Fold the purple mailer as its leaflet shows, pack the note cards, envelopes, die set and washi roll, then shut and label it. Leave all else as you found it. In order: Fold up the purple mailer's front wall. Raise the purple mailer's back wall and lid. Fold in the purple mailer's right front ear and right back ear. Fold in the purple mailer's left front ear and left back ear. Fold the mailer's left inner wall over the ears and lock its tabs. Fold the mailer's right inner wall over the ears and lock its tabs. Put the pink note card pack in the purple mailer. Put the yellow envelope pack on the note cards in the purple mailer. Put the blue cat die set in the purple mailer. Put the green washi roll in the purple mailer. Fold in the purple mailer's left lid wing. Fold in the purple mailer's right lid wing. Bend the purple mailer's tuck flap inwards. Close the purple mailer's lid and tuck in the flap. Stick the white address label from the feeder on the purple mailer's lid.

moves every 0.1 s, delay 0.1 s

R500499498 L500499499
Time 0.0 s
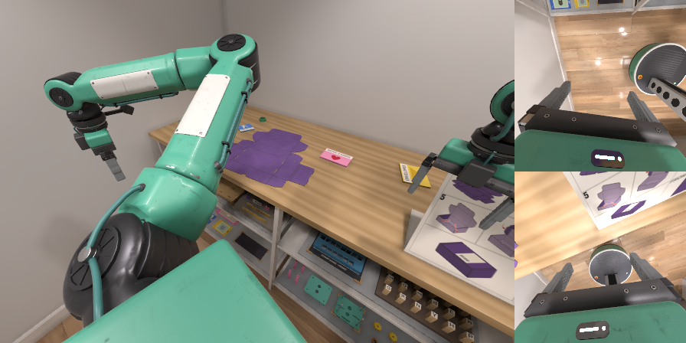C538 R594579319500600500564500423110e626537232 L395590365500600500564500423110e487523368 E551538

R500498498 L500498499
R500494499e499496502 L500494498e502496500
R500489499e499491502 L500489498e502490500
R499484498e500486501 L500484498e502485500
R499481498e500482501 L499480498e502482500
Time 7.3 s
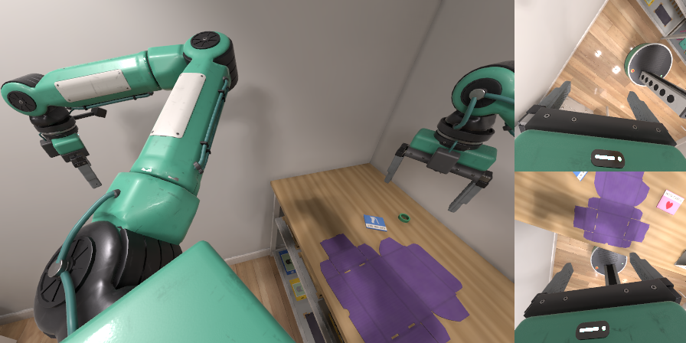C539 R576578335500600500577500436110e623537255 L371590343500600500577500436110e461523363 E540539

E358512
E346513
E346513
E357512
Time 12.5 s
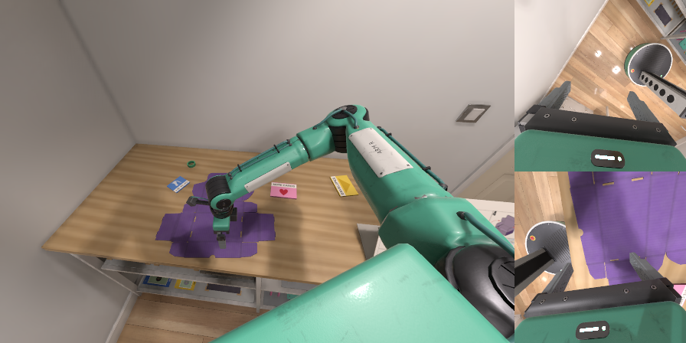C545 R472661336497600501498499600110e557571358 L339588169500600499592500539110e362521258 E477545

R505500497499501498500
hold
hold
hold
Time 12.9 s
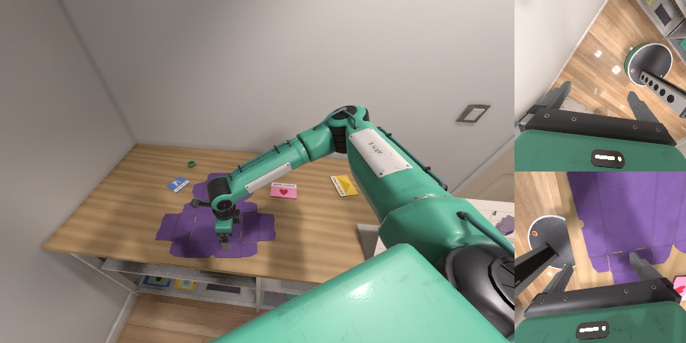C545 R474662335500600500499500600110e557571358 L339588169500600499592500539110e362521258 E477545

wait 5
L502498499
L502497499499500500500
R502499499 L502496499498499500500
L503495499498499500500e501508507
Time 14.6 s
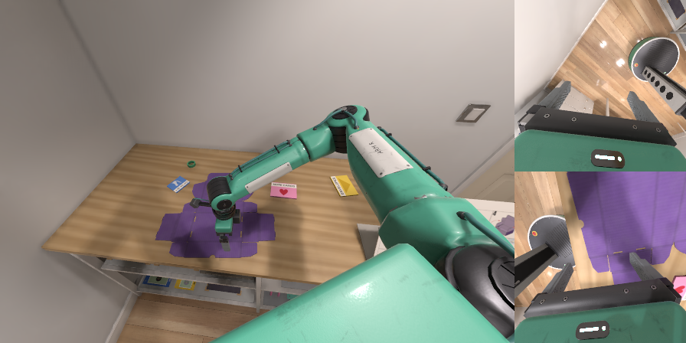C545 R474661335500600500499500600110e557571358 L341580169501599486589506545110e364529266 E477545

L504485503493497500500e505519516
L504484504492497500500e506522517
L504484505492496501500e507523518
L505483507491496501500e508525518
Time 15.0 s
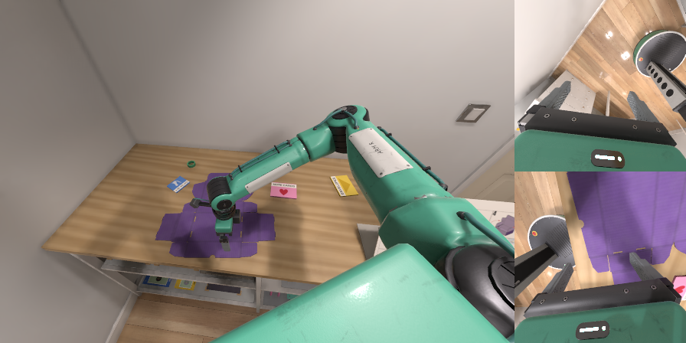C545 R474661335500600500499500600110e557571358 L342574171501597474587512549110e366537272 E477545

L505483508491496501500e509525518
L505483510490496501500e510527517
R501499499 L505484512490496502500e511530517
L506484514490496502500e512532517
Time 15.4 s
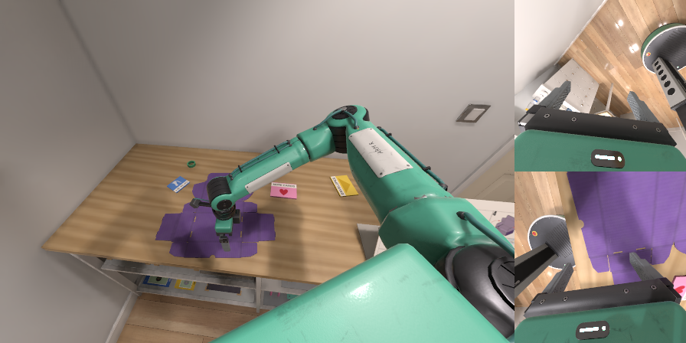C545 R474661335500600500499500600110e557571358 L343566177501591459583522551110e370548279 E477545

L506485516489496502500e513534515
L506486518489496502500e514536515
L506487520489497503500e516538514
L507488522489497504500e517540512
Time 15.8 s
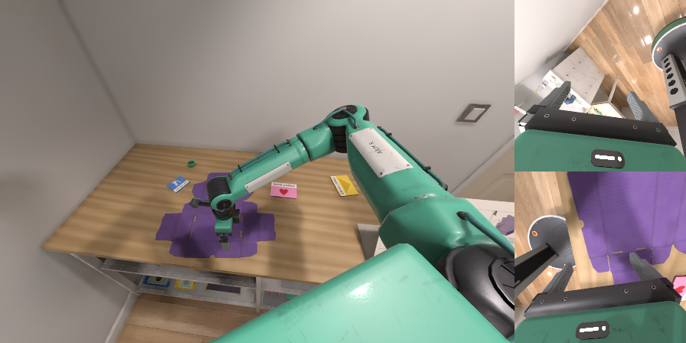C545 R474661335500600500499500600110e557571358 L345561184501584447580532551110e375563285 E477545

L507490523488497504500e520543512
L508492525488497504500e520544508
L508495527489497504500e522545507
L509498528489498504500e524546505
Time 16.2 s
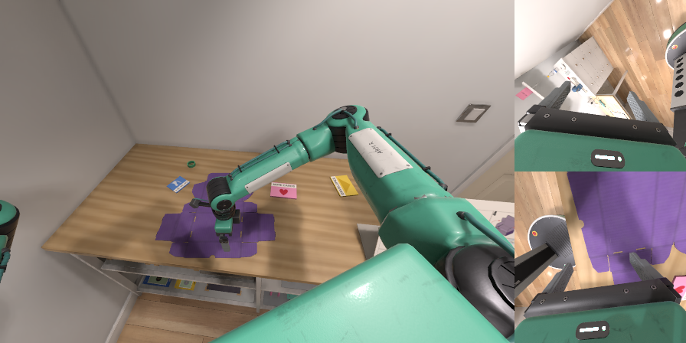C545 R474662334500600500499500600110e557571358 L347558195499574433575545548110e383581288 E477545

L510501529488499504500e526547502
L511503529488499505500e528548499
L512506530489499505500e529547496
L514510530489500505500e532547493
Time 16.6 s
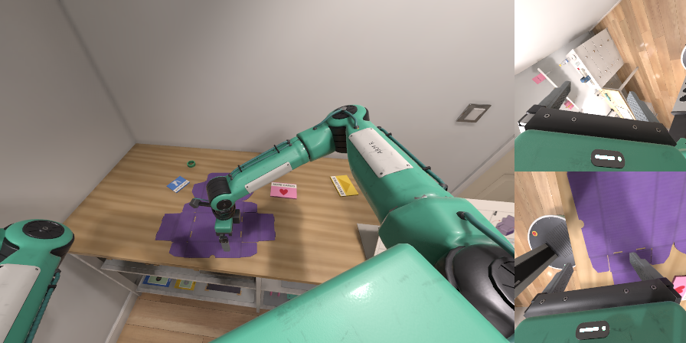C545 R474661334500600500499500600110e557571358 L351560208495561421571558540110e394600288 E477545

L516513530489501505500e534548490
L517516529490501505500e536546487
L518520528491501505500e538545484
L520523526491502505500e540543480
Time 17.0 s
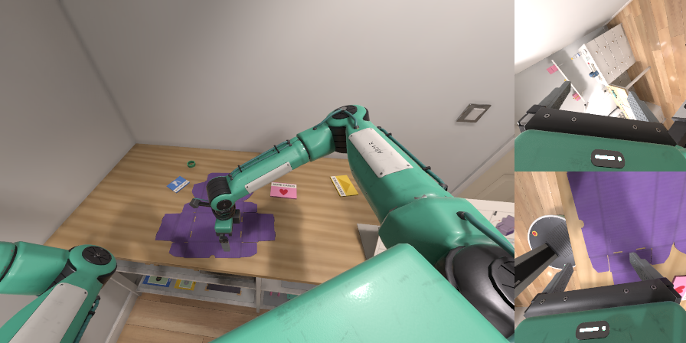C545 R474661334500600500499500600110e557571357 L358567221489547412567569529110e409620283 E477545

L522525524491503504500e541542477
L523525521491504503500e540539473
L518524514489507499500e535537468
L506517504484512491500e524535461
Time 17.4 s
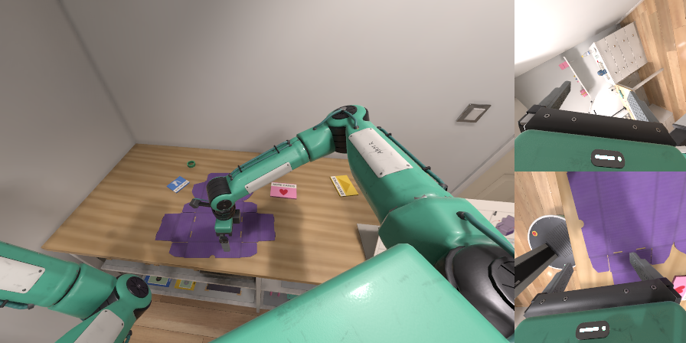C545 R474661334500600500499500600110e557571357 L367578231479530407567574509110e426637271 E477545

L491507495478517481500e509532456
L479496489473518475500e495527455
L473490489470517473500e488523456
L473486492469515473500e485519456
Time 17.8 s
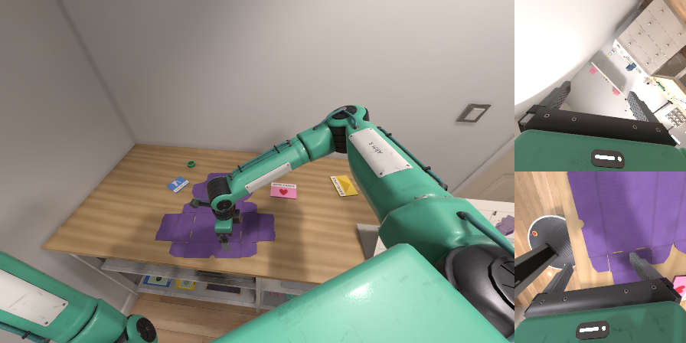C545 R474661335500600500499500600110e557571358 L360578228464507407584546471110e426649252 E477545

L475485495467512473500e485515456
L476483498465510473500e485513455
L478483502463508474500e486511454
L480484507461506475500e486508453
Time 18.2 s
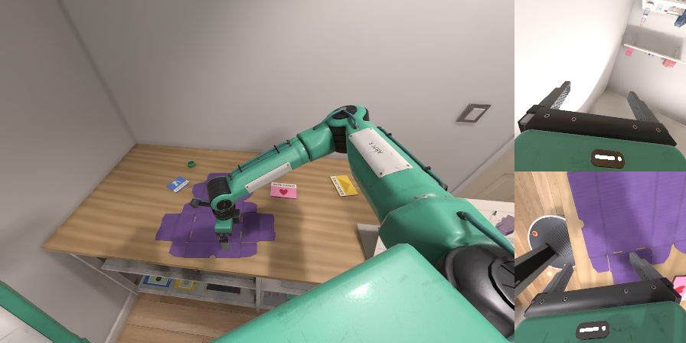C545 R474661335500600500499500600110e557571358 L348571228446476419584482449110e420655233 E477545

L481485511460504476500e486506452
L483486514458502478500e486503452
L485487518456501480500e486501452
L487489522455499481500e486498452
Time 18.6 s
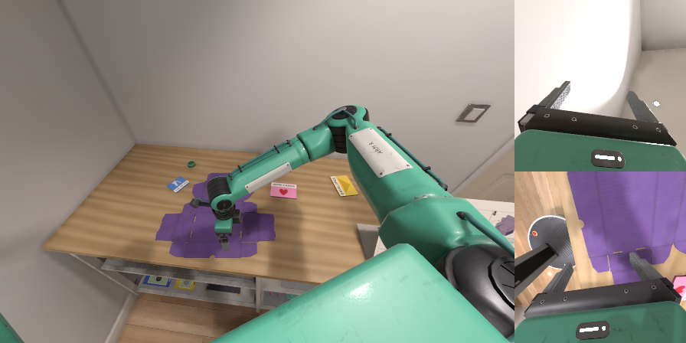C545 R474661335500600500499500600110e557571358 L341566234434455440571436470110e415657213 E477545

L490492525454497484500e486494452
L493495528453496487500e487492452
L495498530452495490500e486490454
L498501532452495493500e486487455
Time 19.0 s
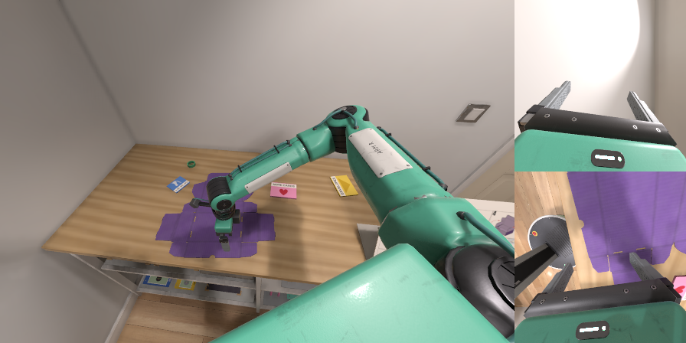C545 R474662335500600500499500600110e557571358 L337564246425439474556421525110e409654193 E477545

L501506534452494496500e486485457
L505510536452494499500e486482459
L509514538451495502500e485480461
L513520544451498505500e483478464
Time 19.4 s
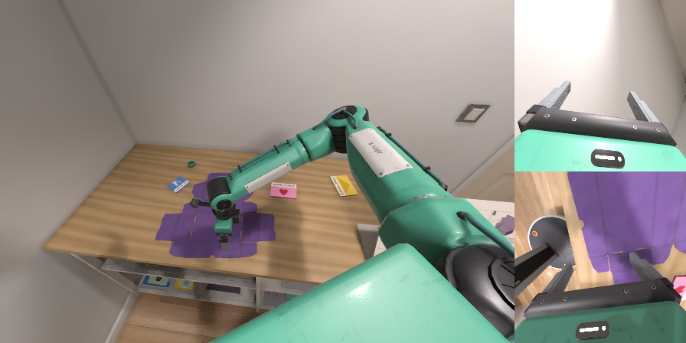C545 R474662335500600500499500600110e557571358 L339569261424436513549456575110e404647175 E477545

L523533566452507508500e477479476
L536546594462523505500e473487501
L547550607480535497500e476500529
L555544604493540489500e481508545
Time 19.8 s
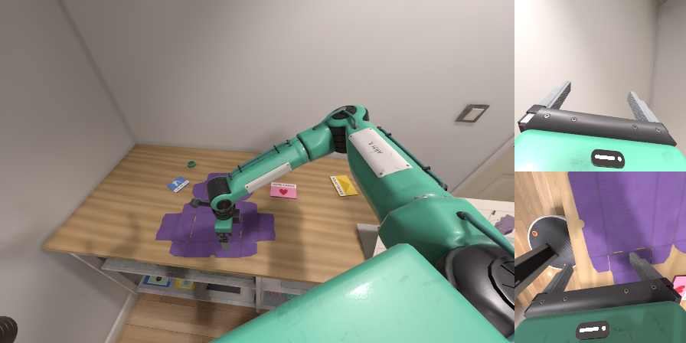C545 R474661335500600500499500600110e557571359 L352587297439451563572500569110e395642175 E477545

L561536595498540485500e484508550
L568530585499540485500e485505551
L575527577497539485500e484501551
L579527570495538486500e484498551
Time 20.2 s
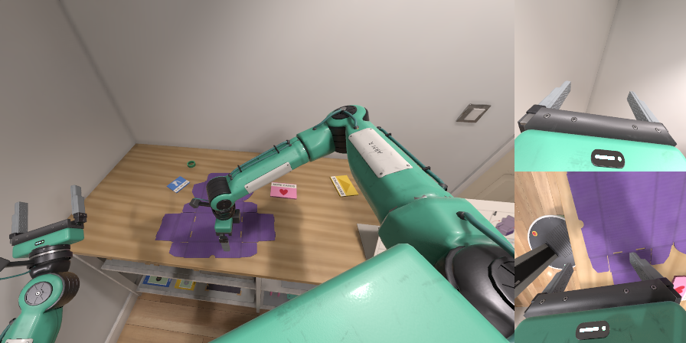C545 R474661335500600500499500600110e557571358 L379601333474463589596483521110e389645194 E477545

L582526562493538487500e484495551
L583526553490537488500e484492550
L583527543488535490500e483488550
L581528534486533492500e483484549
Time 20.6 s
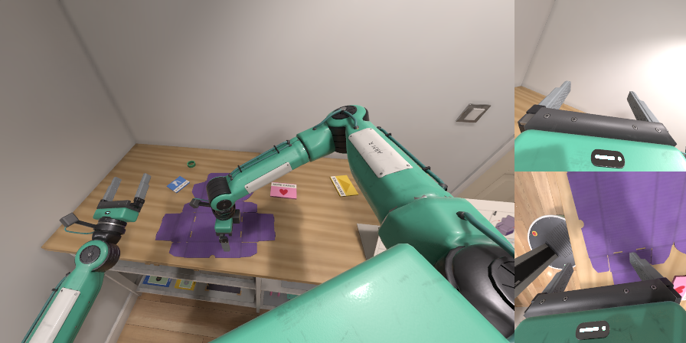C545 R474661335500600500499500600110e557571358 L413613356517476596590465475110e384643214 E477545

L576529526484532494500e484482548
L570531519482530495500e486480547
L563533512481527496500e487478545
L555533506480525499500
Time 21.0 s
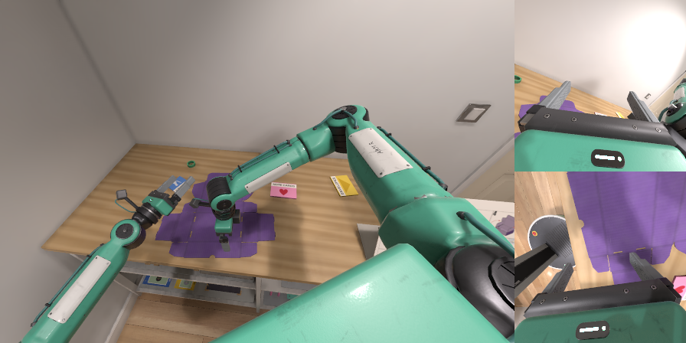C545 R474661334500600500499500600110e557571358 L442627365554495584571449451110e379636232 E477545

L546534502479523501500
L536532499480520504500
L526526498484517507500e490471537
L516517498489515511500e490469535
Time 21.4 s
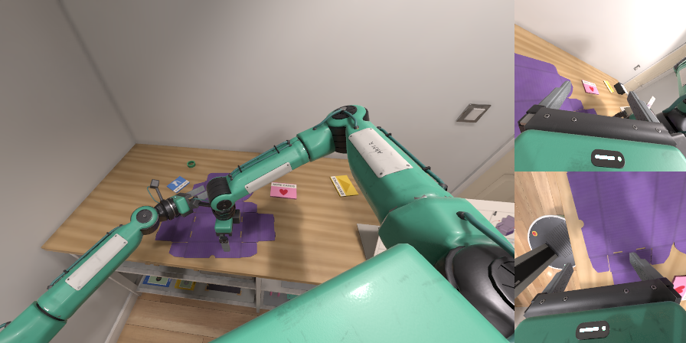C545 R474662334500600500499500600110e557571357 L458641365576518563558438447110e375626247 E477545

L509509499495513513500e491469531
L504503501500512515500e492469528
L500498502503511516500e493469526
L497495503505511516500e494470523
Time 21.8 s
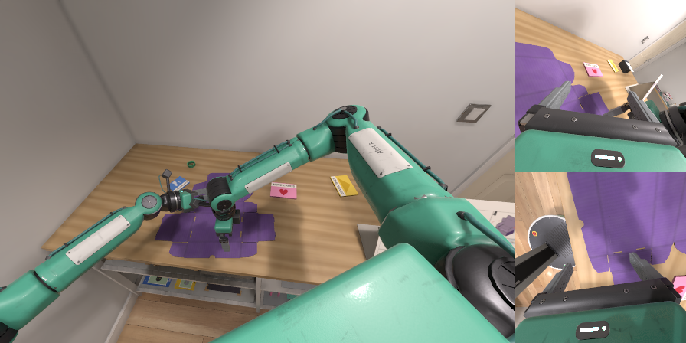C545 R474661334500600500499500600110e557571357 L460644366580536548560449438110e371613258 E477545

L495495503506511515500e495470521
L492495503505510514500e495471518
L490494503505509514500e496471517
L488494503504508514500e497473515
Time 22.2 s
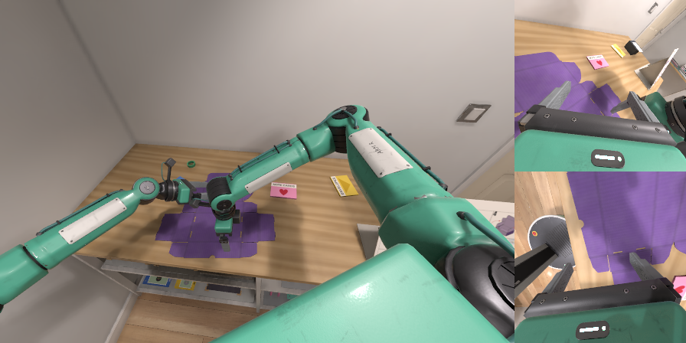C545 R474661334500600500499500600110e557571357 L456642367578549540559467426110e368600265 E477545

L488495503504508513500e498473514
L488498502504508513500e499474514
L488500500504509514500e501476514
L489505498503511515500e503477514
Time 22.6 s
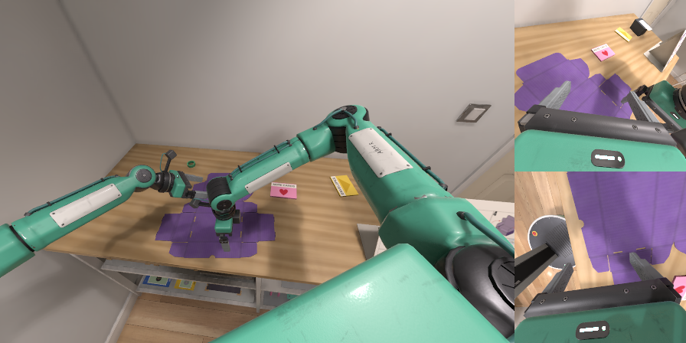C545 R474661334500600500499500600110e557571357 L451641369571561534554482418110e367589270 E477545

L490511496502513516500e507480516
L492518494501514517500e509482516
L493521492501515516500e511484517
L494522490500515515500e512488516
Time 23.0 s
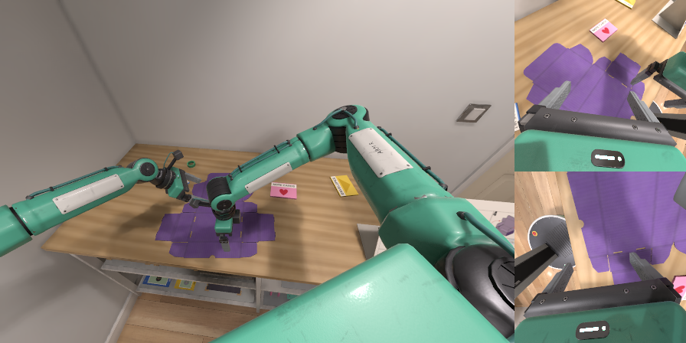C545 R474661334500600500499500600110e557571357 L447648367561576522539495408110e369580276 E477545

L493521490500515514500e512491514
L493520490500514513500e513492515
L492518491500512512500e512494513
L492515492499511511500e511495511
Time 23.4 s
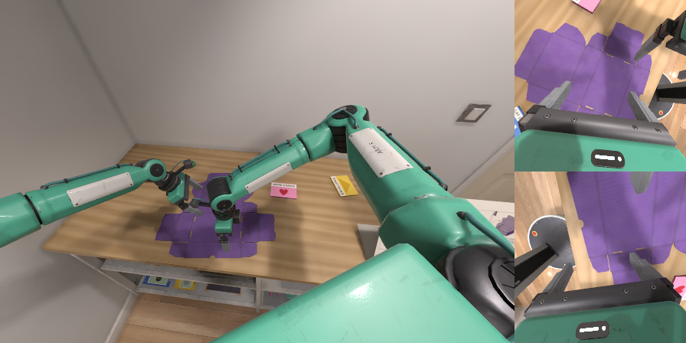C545 R474661334500600500499500600110e557571357 L444656363549587510520501402110e373576281 E477545

L492512493499510509500e511497511
L493510494499509508500e509496508
L493507495499507507500e508496507
L494506496499506506500e508498507
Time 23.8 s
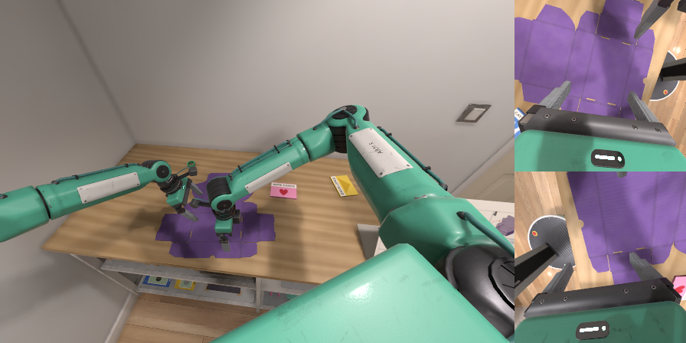C545 R474662334500600500499500600110e557571357 L440662361538592502505500400110e376574284 E477545

L495504497500505504500e505499504
L496503497500504503500
L498501498500502502500
hold
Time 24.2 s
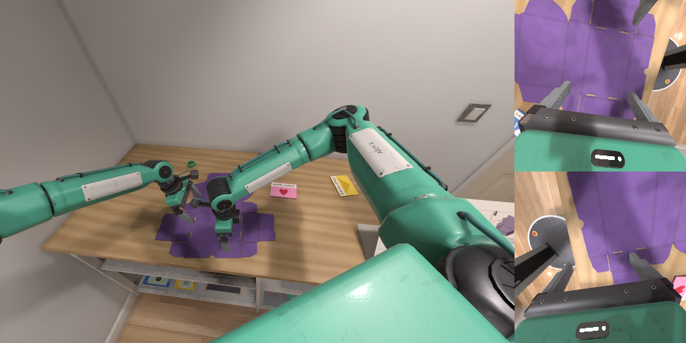C545 R474661334500600500499500600110e557571357 L439663360534594500501500400110e378573286 E477545

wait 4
L500498498
hold
L500498498
hold
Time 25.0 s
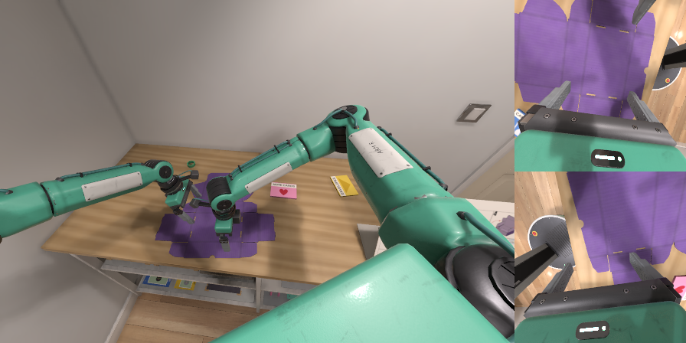C545 R474661334500600500499500600110e557571357 L439663360534594500501500400110e377573286 E477545

hold
R498505499501500500500 L505505499500500499460
R494514498502500500500 L511512500500500498460
R489527497503500500500 L520524501500500496460
